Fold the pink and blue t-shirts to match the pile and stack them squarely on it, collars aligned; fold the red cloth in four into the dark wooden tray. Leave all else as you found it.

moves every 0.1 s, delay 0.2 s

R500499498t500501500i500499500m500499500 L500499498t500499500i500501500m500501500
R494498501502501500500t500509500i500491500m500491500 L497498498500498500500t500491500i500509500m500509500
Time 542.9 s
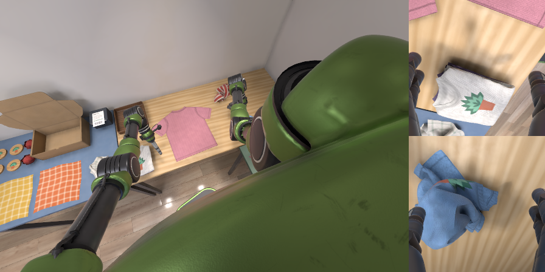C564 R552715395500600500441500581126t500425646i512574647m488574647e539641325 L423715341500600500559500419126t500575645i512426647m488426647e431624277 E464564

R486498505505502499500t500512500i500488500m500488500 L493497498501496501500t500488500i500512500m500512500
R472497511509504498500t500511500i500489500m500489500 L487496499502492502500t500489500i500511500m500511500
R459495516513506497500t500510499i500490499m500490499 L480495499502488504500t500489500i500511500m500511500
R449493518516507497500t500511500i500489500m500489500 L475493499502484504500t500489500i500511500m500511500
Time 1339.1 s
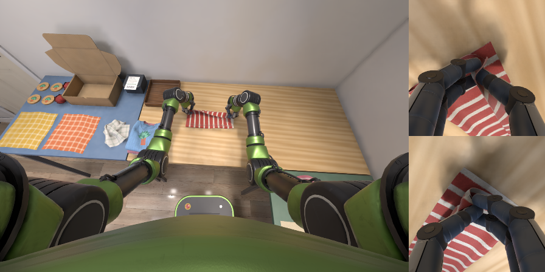C563 R538699385493600500559504419000t500499642i512503646m488499644e554646284 L476699395508600506564490576000t500502645i512497646m488497647e450642291 E500563

hold
hold
hold
L500499500
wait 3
R500495499 L499498499
R499490498 L499497499
R498484496 L499495498501500501500
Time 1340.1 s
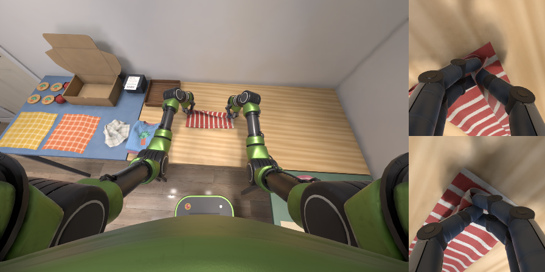C563 R538698386493600500559504419000t500499642i512503646m488499644e554646284 L476699395508600506564490576000t500502645i512497646m488497647e450642292 E500563

R496480493 L500494497
R496479491 L500493497
R495479489 L500494497
R495482487 L500494497
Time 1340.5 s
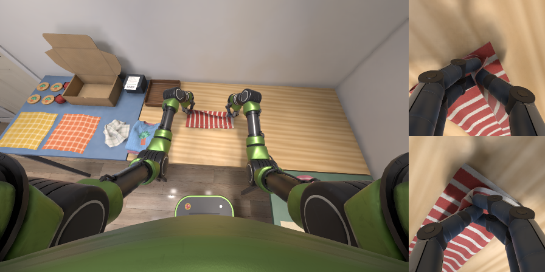C563 R538694384493600500559505419000t500499642i512503646m488499644e554647284 L476697394507600507564490576000t500502645i512497646m488497647e450643291 E500563

R494484485499500500500 L500494496
R494486482 L500494495
R493487478 L500494495
R493489476 L500494495
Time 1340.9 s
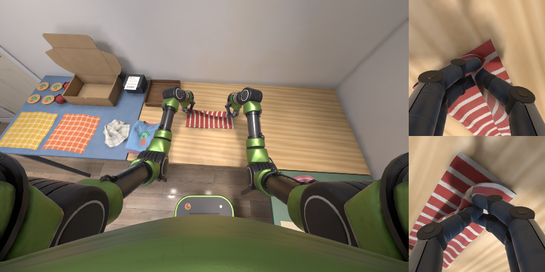C563 R536688381493600500559504419000t500499642i512503646m488499644e553648281 L476696394507600507564490576000t500502645i512497646m488497647e450643290 E500563

R494491477 L500495496
R496497482
R499503488 L500499499
R501512493 L500502500
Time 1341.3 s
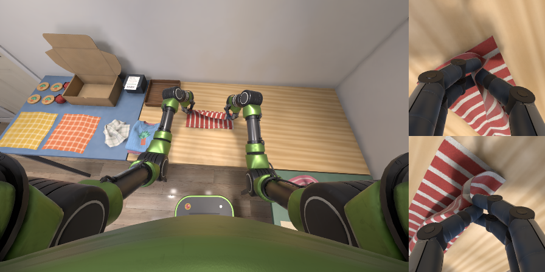C563 R534685374493600500559504419000t500499642i512503646m488499644e553650276 L476694393507600507564490576000t500502645i512497646m488497647e450644289 E500563

R502519497 L500505501
R503523499 L500506502
R503522501 L500507503
R504521504 L500508503
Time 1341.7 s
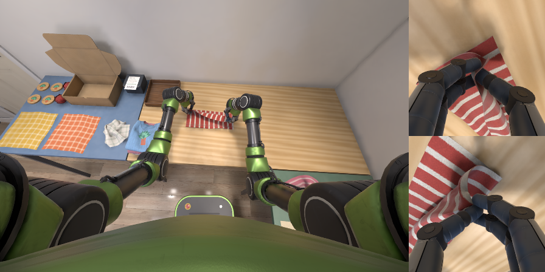C563 R534689372493600499559504419000t500499642i512503646m488499644e553651273 L476695393507600507564490576000t500502645i512497646m488497647e450643289 E500563

R504519508 L500508504
R504516509 L500508503
R504512509 L499506503
L499504501
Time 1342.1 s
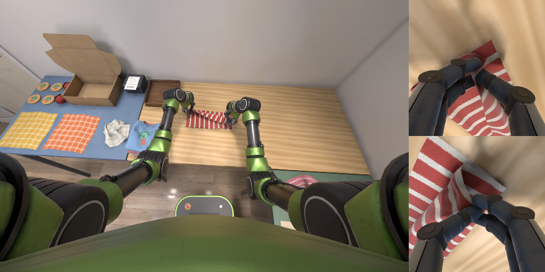C563 R535696373493600499559504419000t500499642i512503646m488499644e553651273 L476698394507600507564490576000t500502645i512497646m488497647e450643291 E500563

hold
hold
R500500499
hold
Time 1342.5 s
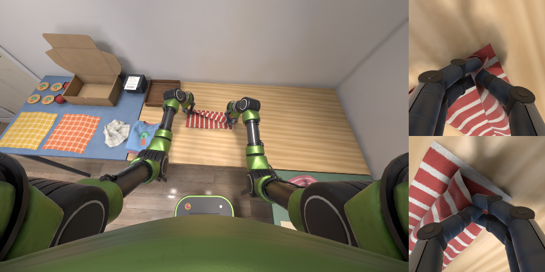C563 R536698375493600499559504419000t500499642i512503646m488499644e553650275 L476699395507600507564490576000t500502645i512497646m488497647e450642291 E500563

hold
R499493499501500500500 L500493497
R499486498502500500500 L500486494
R500476495503500500500 L500477489
R500470492504499500500 L500472484501500499500
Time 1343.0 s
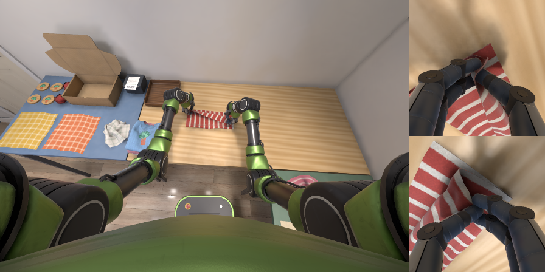C563 R536698375493600500559504419000t500499642i512503646m488499644e553650275 L476699395507600507564490576000t500502645i512497646m488497647e450642291 E500563

R501467490505499501500 L500469480
R501469489505499501500 L500469478
R501474487505499501500 L500473476501501499500
R501479486505499501500 L500476474501501499500
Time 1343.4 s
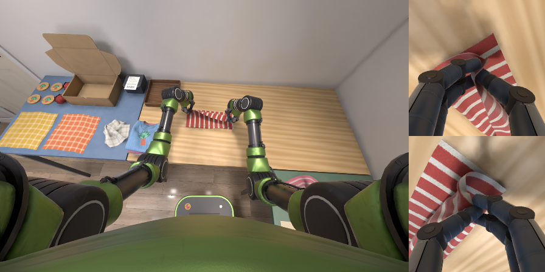C563 R536690374493600504559507420000t500499642i512503646m488499644e554651272 L476691391507599508564489576000t500502645i512497646m488497647e450645287 E500563

R501483484505499501500 L500480471502500499500
R502485481505499501500 L500481469503500499500
R502487477504498500500 L499483466504500499500
R503489474504498500500 L499485464504500499500
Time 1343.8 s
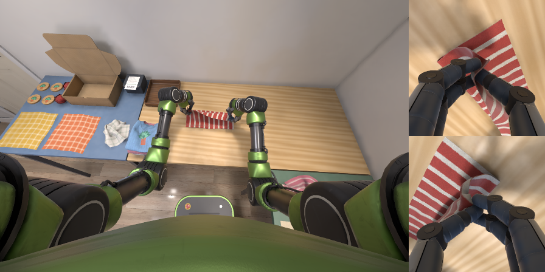C563 R537683370491599510560513421000t500499642i512503646m488499644e554652267 L476683383508599510564487576000t500502645i512497646m488497647e449648280 E500563

R503491473504498500500 L499488462504500499500
R503493472505498501500 L500491462504500499500
R502497472505498501500 L500494462504500499500
R502500472506499500500 L500498462505500500500
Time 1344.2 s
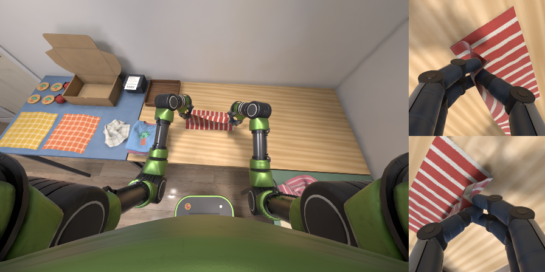C563 R538679363491599514562517423000t500499642i512503646m488499644e554654259 L476678373509598514564483575000t500502645i512497646m488497647e448652269 E500563

R502505472506499500500 L500502462506500500500
R501509471507499500500 L499505462506500500500
R501513471507499500500 L499508463507500500500
R501516472507499499500 L500510464507500500500
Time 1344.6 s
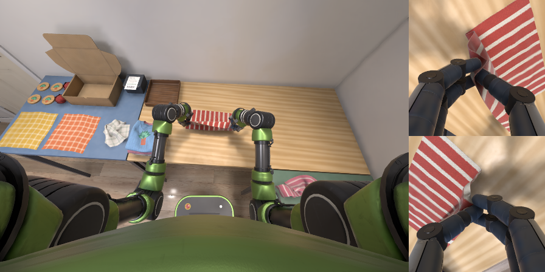C563 R538678354490597520563522425000t500499642i512503646m488499644e554655248 L476677361510597520564478574000t500502645i512497646m488497647e446654256 E500563

R500519474506499500500 L500515466506500500500
R500522476505499500500 L500519470505500500500
R500522480 L499520476
R500519485502500500500 L500518482503500500500
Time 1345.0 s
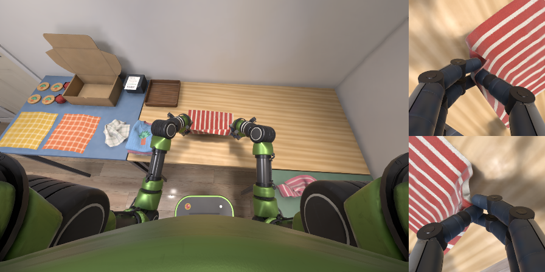C563 R539683346490596528564527428000t500499642i512503646m488499644e554654234 L476680350510596527564473572000t500502645i512497646m488497647e443655240 E500563

R500512491 L500512489
R500506495
hold
hold
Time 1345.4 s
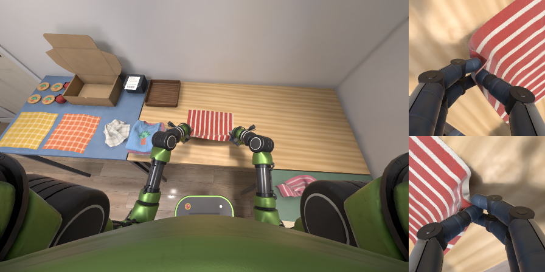C563 R539689341490595530564530429000t500499642i512503646m488499644e554653226 L476686344510595530564471571000t500502645i512497646m488497647e441654231 E500563

hold
hold
R500498502 L499497503499500500500
R500496505499501500500 L499494509498500499500
R499493510497501500500 L500490516496500499500
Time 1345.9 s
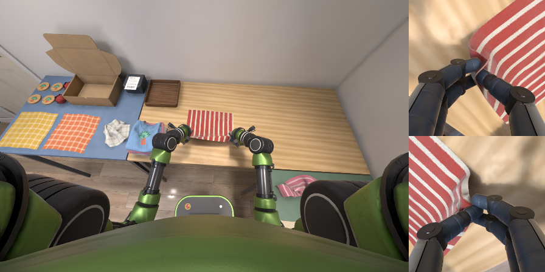C563 R539690341490595530564530429000t500499642i512503646m488499644e554653225 L476687343510595531564470571000t500502645i512497646m488497647e440654230 E500563

R499492513496501500500 L500488522495500500500
R499492515495501500500 L500488526494501500500
R499493516494501500500 L500491528494500500500
R499495516494501501500 L500493529494500500500
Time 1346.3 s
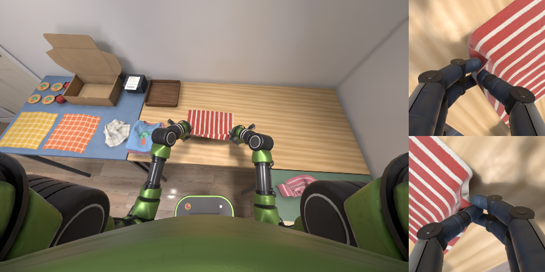C563 R539689343490595528563528428000t500499642i512503646m488499644e554653230 L476685347511596528564472572000t500502645i512497646m488497647e442654237 E500563

R499497517494501500500 L500496529495500500500
R499498517494501500500 L500497529495500500500
R498498517493501500500 L500499529495500500500
R498499517493501500500 L501499530495500500500
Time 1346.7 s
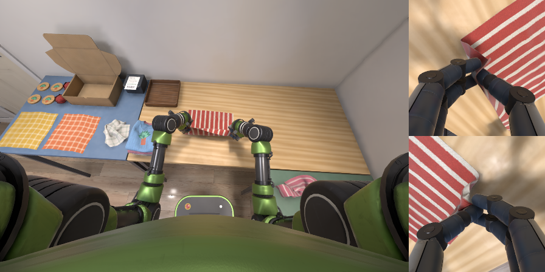C563 R538687348490597522562524426000t500499642i512503646m488499644e554655238 L476682356511597521564477573000t500502645i512497646m488497647e445655249 E500563

R498499517494501500500 L501499530494500500500
R498499517494501500500 L501499529495500500500
R498499517495501500500 L500500529495500500500
R497501517495501500500 L500503528
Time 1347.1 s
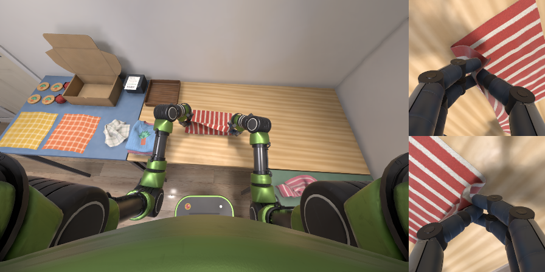C563 R538687354490598515562518423000t500499642i512503646m488499644e554655248 L476682366511598515564482574000t500502645i512497646m488497647e446653262 E500563

R497503517496501500500 L500506528497500501500
R497506517496501499500 L500510527
R497508516496501499500 L500512527498500501500
R497509516497501499500 L500514526498500501500
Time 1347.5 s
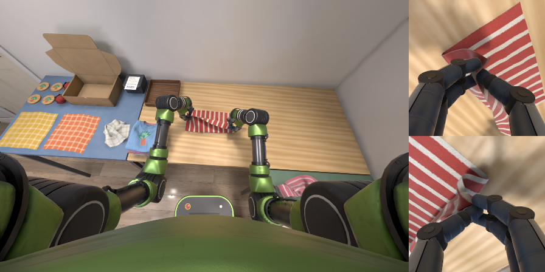C563 R537688359490599509561513422000t500499642i512503646m488499644e554654256 L476683375510599510564485575000t500502645i512497646m488497647e448651273 E500563

R497510516497501499500 L500515525498500501500
R498511515497501499500 L500516523498499501500
R498512515 L500517521499499501500
R498514513498501499500 L500519520
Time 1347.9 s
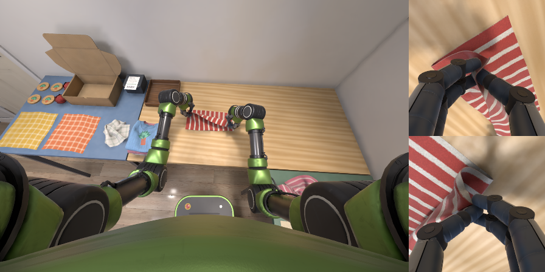C563 R536691365491600505560509421000t500499642i512503646m488499644e554653263 L476688384509599507565488575000t500502645i512497646m488497647e449647281 E500563

R498515513498502499500 L500521518501500501500
R498514510 L500520515
R499511508 L500516511501500501500
R499507504 L500509506
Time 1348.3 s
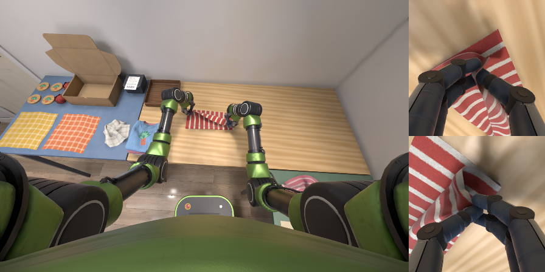C563 R535695369493600502559506420000t500499642i512503646m488499644e553652268 L476694391508599506564490576000t500502645i512497646m488497647e449644288 E500563

hold
R500500500500500500500
hold
L500500499
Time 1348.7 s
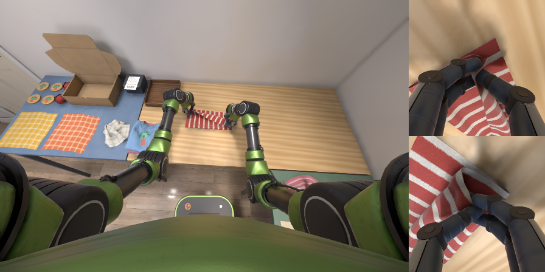C563 R535698371493600501559505419000t500499642i512503646m488499644e553651270 L476698394507599507564490576000t500502645i512497646m488497647e450643290 E500563

hold
hold
hold
R501500501
R501500504 L500500499
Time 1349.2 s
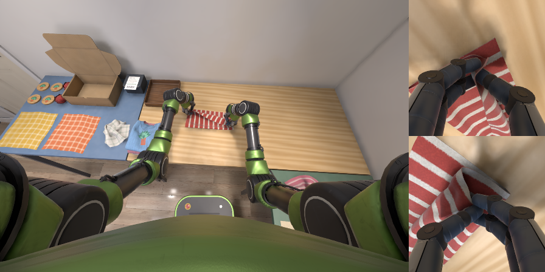C563 R535698372493600501559505419000t500499642i512503646m488499644e553651270 L477699394507599507564490576000t500502645i512497646m488497647e450643290 E500563

R503501508499500500500 L500500500
R504501511 L500501501
R504501513 L500501501
R504501513 L499502501
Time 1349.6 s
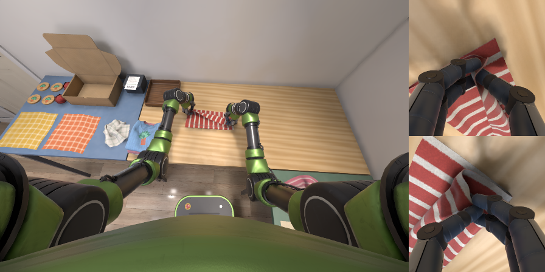C563 R536699373493600501559505419000t500499642i512503646m488499644e553651272 L477699394507599507564490576000t500502645i512497646m488497647e450643291 E500563

R503500511
R503500508
R502500505
hold
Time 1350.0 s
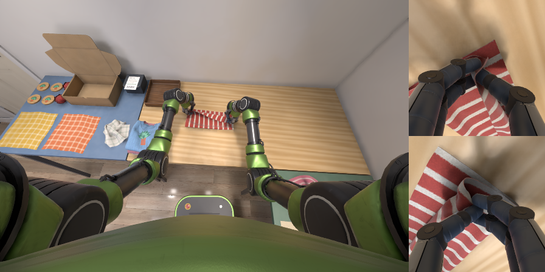C563 R537699377493600500559504419000t500499642i512503646m488499644e554650276 L476700394507599507564490576000t500502645i512497646m488497647e450642291 E500563

hold
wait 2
R499499500499500499500t500519488i500482489m500486491 L500500499500499501500t500476483i500519489m500521487
Rt500504496i500495495m500499497 L500501499t500492493i500505495m500507494
R499499501500500499500t500487502i500511500m500515502 L500501500t500511500i500489500m500490499
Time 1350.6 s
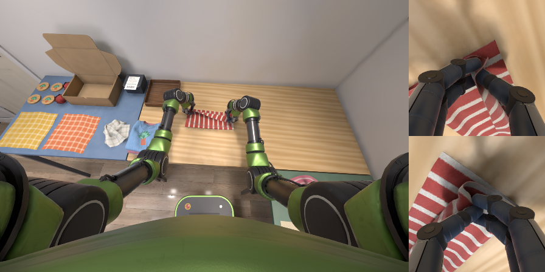C563 R537699379493600500559504419000t500499642i512503646m488499644e554649278 L476700395507599507564490576000t500502645i512497646m488497647e450642291 E500563

R500499502502500500500t500480503i500517501m500518502 L500500501502500500500t500518501i500484501m500484500
R500499504t500478504i500519501m500517502 L500499502503500500500t500521502i500482502m500482501
R501499506503500500500i500512501m500511501 L500499503504500500500t500514501
R501499507t500495501i500504500 L500499504t500505500i500496500m500495500
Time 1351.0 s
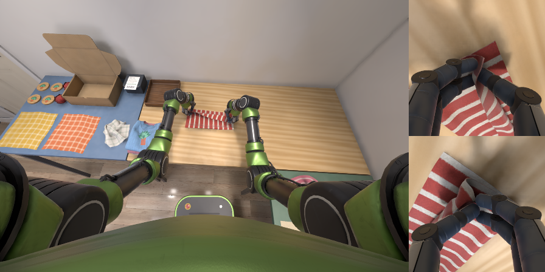C563 R537699379494600500559504419002t500490643i512510646m488509645e553649278 L476700395506600507564490576003t500510644i512489645m488490646e450642291 E500563

R502499509503500500500t500501500 L500499505503500500500t500499500
R502499511t500502500i500499500 L500499507503500500500m500501500
R502500513503500500500 L500499508504500500500i500501500
R501499516503500500500 L500498510504500500500
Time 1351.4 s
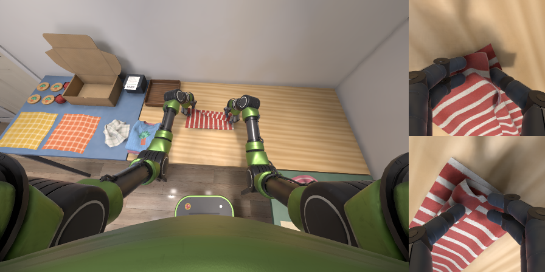C563 R538699382494600502559506419026t500477646i512521646m488519646e554648279 L476700396506599511564488576026t500522645i512479646m488479647e450643291 E500563

R501499518503500500500 L500497511504500500500
R502497520503500500500 L500496513504500500500
R503496521503500500500 L500495513504500500500
R503494521 L499493512504500500500
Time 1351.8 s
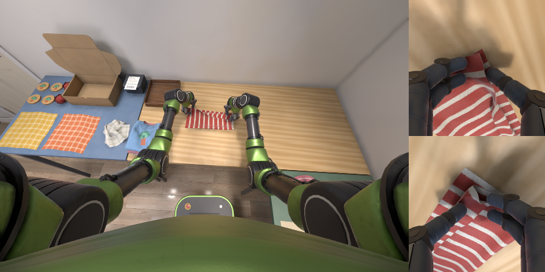C563 R538699387494600505559508420024t500479645i512520646m488520646e554647283 L476700400506599515564485576024t500521645i512480646m488480647e450642292 E500563

R503490520503500500500 L498489510504500500500
R505484517503500500500 L496483507
R507478513503500500500 L495477504503500500500
R511471506503500500500 L492471498504500500500
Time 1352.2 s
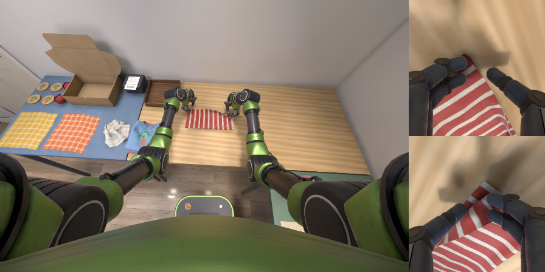C563 R539698394493599508559510420024t500479645i512520646m488520646e554644288 L476698404506598519564482575024t500521645i512480646m488480647e450641294 E500563

R513467501 L491468493504500500500
R511474498502500500500 L493475492
R507484497
R503494498
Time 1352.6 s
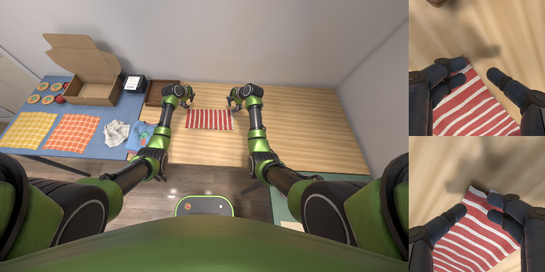C563 R542690397493599511559513420024t500479645i512520646m488520646e555643290 L474690404506597523564479574024t500521645i512480646m488480647e449642292 E500563

hold
hold
hold
hold
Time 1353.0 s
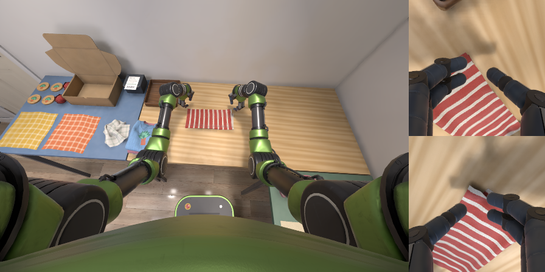C563 R544686397493599512559514420024t500479645i512520646m488520646e555644290 L473686404506597524564478574024t500521645i512480646m488480647e449642291 E500563

hold
R499498499
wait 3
R498499496500497499500t500495500i500504500m500505500
R496500492500494499500t500487500i500513500m500513500
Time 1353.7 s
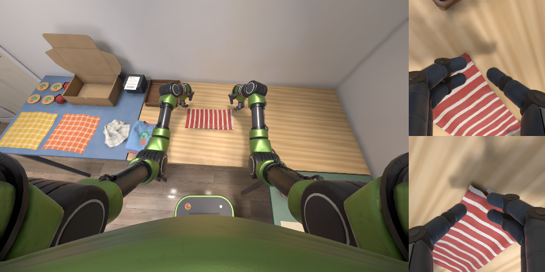C563 R543686397493599512559513420024t500479645i512520646m488520646e555644290 L473687403506597523564478574024t500521645i512480646m488480647e449642291 E500563

R493501486499488498500t500485500i500515500m500515500
R490502481498484498500
R489503479498482497500
R488504478498481497500
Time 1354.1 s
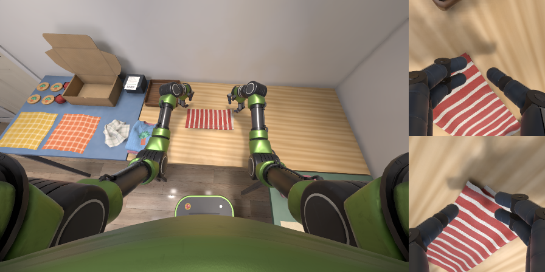C563 R542686394494599511565512425048t500467646i512532647m488531646e555644289 L473687403506597523564478574024t500521645i512480646m488480647e449642291 E500563

R489505479498481497500
R489505479498480497500
R489506479498480498500
R489506479498480498500
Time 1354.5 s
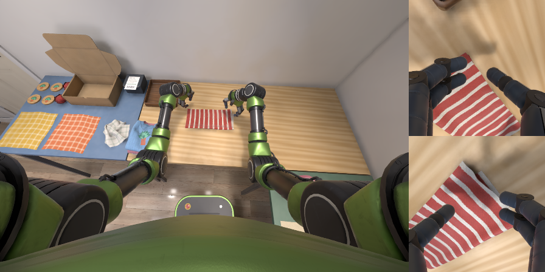C563 R539688388496600508580508440055t500463645i512536646m488535646e555645287 L473687403506597523564478574024t500521645i512480646m488480647e449642291 E500563

R489506479497480498500
R489507479497481497500
R489508479497481497500
R489510479498481498500
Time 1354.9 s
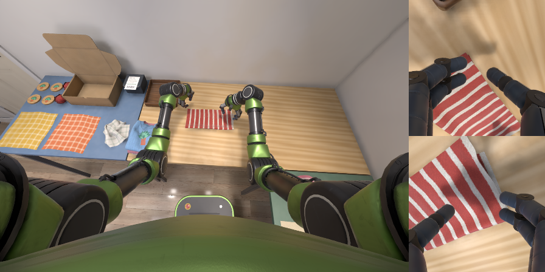C563 R535690381497600505591505459055t500463645i512536646m488535646e554646285 L473687404506597523564478574024t500521645i512480646m488480647e449642291 E500563

R491511481498480498500
R493512484498481498500
R495516487498484498500
R497519491498488499500
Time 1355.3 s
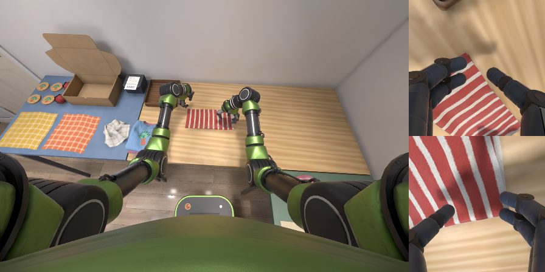C563 R532694375499600502598501480055t500463645i512536646m488535646e553647284 L473687404506597523564478574024t500521645i512480646m488480647e449642291 E500563

R499519494499492500500
R500517496500495500500
R500511498500497500500
hold
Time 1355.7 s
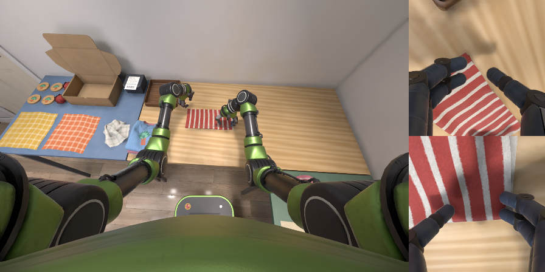C563 R531699372500600500600500493055t500463645i512536646m488535646e553646284 L473687404506597523564478574024t500521645i512480646m488480647e449642291 E500563

hold
R500500499
hold
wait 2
R500499498
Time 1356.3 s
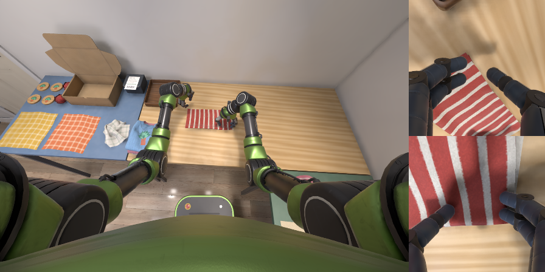C563 R531702372500600500600500495055t500463645i512536646m488535646e553646284 L473687404506597523564478574024t500521645i512480646m488480647e449642291 E500563

R500499496
R500499493
R500499491
R499500490
R499500489
R499500489
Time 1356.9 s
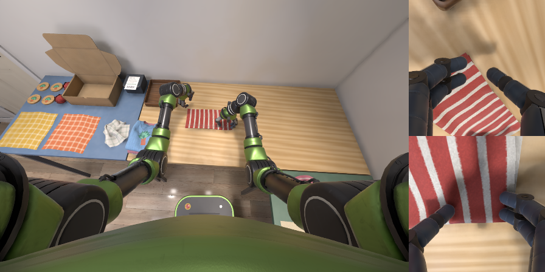C563 R531702370500600500600500495055t500463645i512536646m488535646e553647283 L473687403506597523564478574024t500521645i512480646m488480647e449642291 E500563

R500499490
R500499491
R500499493500500501500
R500499495
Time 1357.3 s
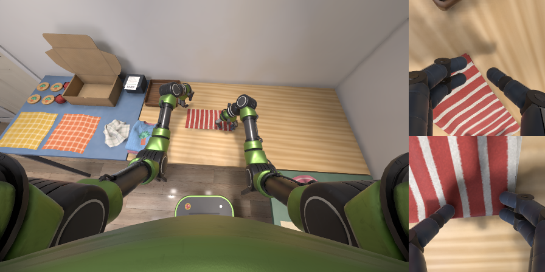C563 R531702367500600500600500495055t500463645i512536646m488535646e553648280 L473687404506597523564478574024t500521645i512480646m488480647e449642291 E500563

hold
hold
hold
hold
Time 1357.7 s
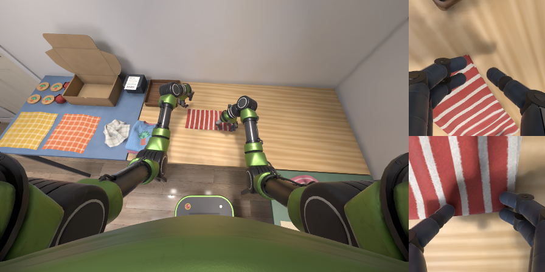C563 R531702366499600500600501495055t500463645i512536646m488535646e553649278 L473687404506597523564478574024t500521645i512480646m488480647e449642291 E500563

hold
R500500499
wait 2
R500500498
R500500496
R500500493
R499499490500500499500
R499499489
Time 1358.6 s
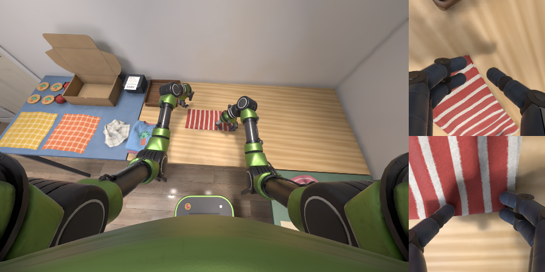C563 R531702365499600500600501495055t500463645i512536646m488535646e553649278 L473687404506597523564478574024t500521645i512480646m488480647e449642291 E500563

R499499489
R499500490
R499500492
hold
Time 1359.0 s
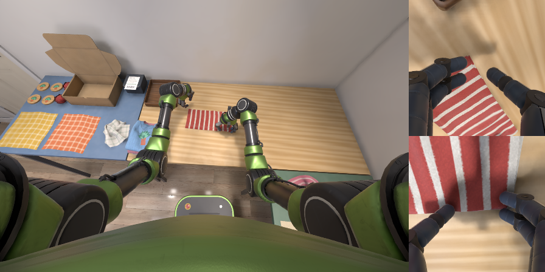C563 R531702363500600500600500495055t500463645i512536646m488535646e553650275 L473687404506597523564478574024t500521645i512480646m488480647e449642291 E500563

hold
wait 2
R500497498t500508500i500492500m500492500 L501499497500503501500t500504500i500496500m500496500
R501494498t500505499i500496500m500496500 L503498495500507502500
R502490498t500518496i500487498m500487498 L506498491500512503500
